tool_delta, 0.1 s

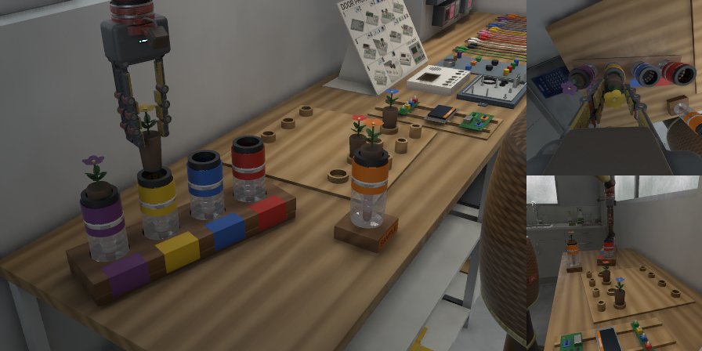R -199 367 867, 0 100 0, 79 0 61, 39. Base. Camera 614, -1 47 88, 100 3 0

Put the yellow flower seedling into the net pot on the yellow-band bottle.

R500502506501500500497 B500500500
